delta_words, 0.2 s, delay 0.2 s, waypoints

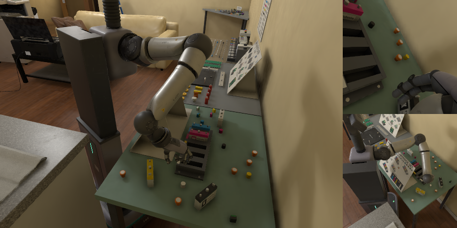R 29 531 503, 0 100 0, 99 0 10, 41, tips 13 13 105, 20 66 105, 6 66 105, -8 33 55. Base. Camera 1465, 1 56 83, 100 -2 0

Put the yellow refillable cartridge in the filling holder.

R left 94 down 22 away 17 tipaway 0 open 1t500500499i500500500m500500499r500500500 B500500500
